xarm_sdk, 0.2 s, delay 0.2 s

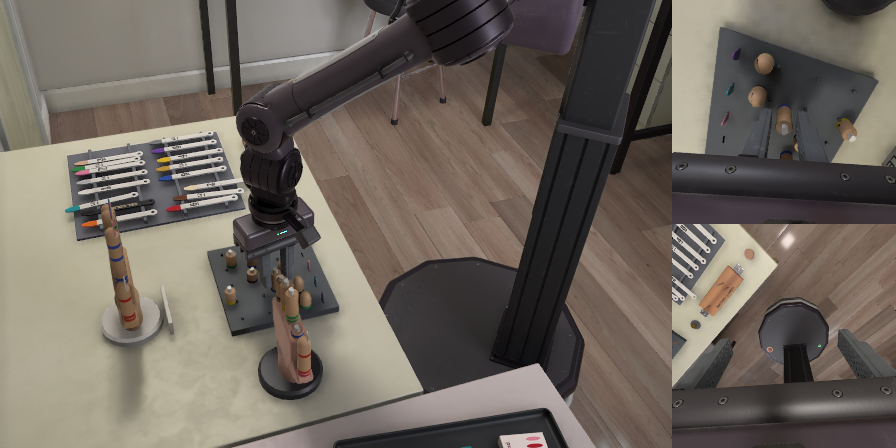R 442 36 1143, 0 0 -100, 0 -100 0, 110. L 278 538 824, 0 0 -100, 60 80 0, 24. Base. Camera -82 1253 1626, 26 -71 -66, -93 -37 3
right.set_servo_cartesian([441.9, 36.1, 1143.5, 179.9, 0.1, 0.0])
right.set_gripper_position(850)
left.set_servo_cartesian([277.9, 537.7, 823.5, -179.7, 0.0, 143.3])
left.set_gripper_position(189)
base.move(0.0, 0.0, 0.0)

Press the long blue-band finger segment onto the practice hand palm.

right.set_servo_cartesian([442.2, 36.5, 1143.4, 179.9, 0.1, 0.0])
left.set_servo_cartesian([277.9, 537.6, 823.3, -179.7, 0.0, 143.3])
left.set_gripper_position(12)
base.move(0.1, 0.1, 0.0)
